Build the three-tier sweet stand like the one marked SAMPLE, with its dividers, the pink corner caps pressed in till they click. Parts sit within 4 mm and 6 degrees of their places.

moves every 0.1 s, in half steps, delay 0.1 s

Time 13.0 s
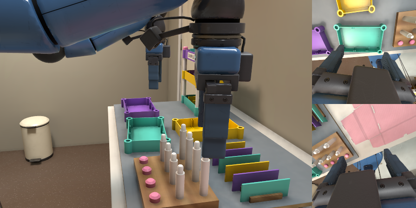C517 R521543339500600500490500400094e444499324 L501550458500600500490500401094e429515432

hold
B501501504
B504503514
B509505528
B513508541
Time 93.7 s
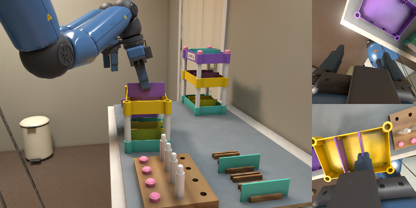C517 R493553453526597502509500400003e448517381 L451550535500600500547500411094e406515474

R500526500
R500516500
R499510498
hold
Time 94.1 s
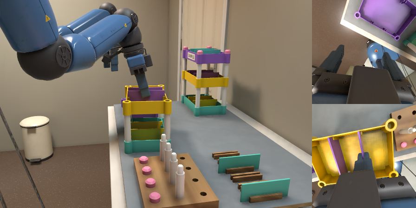C517 R493558453526597502509500400003e447517380 L451550535500600500547500411094e406515474

R500502500500500500519
hold
hold
hold
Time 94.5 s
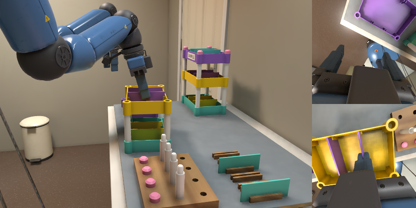C517 R493558453526597502509500400011e447517380 L451550535500600500547500411094e406515474

hold
hold
hold
hold
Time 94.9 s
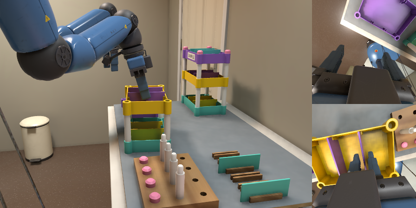C517 R493558453526597502509500400022e447517380 L451550535500600500547500411094e406515474

hold
hold
hold
hold
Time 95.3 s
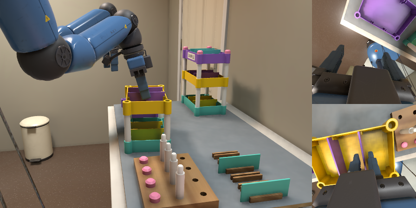C517 R493558453526597502509500400022e447517380 L451550535500600500547500411094e406515474

R499478498
R499456498
R502444492
R507448480501498502514
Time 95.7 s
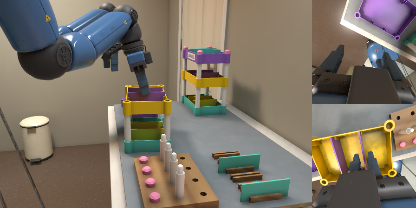C517 R493552453526597502509500400022e448516381 L451550535500600500547500411094e406515474

R517468450499498503500
R526492422498496504500
R533514409499494505500
R533530406499494505500
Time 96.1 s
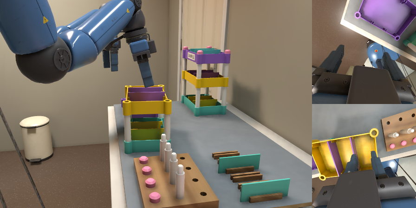C517 R498547440523597503512500401036e448519372 L451550535500600500547500411094e406515474

R531544410499492505500
R528554417499492505500
R523566429500494504500
R519572441500496504500
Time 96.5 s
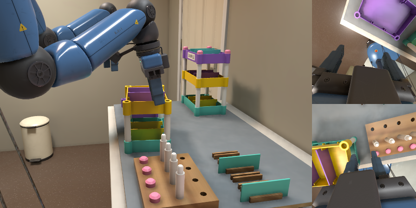C517 R505557421519598503517500402036e443522359 L451550535500600500547500411094e406515474

R512564461499496503500
R506548483
R501524495
hold
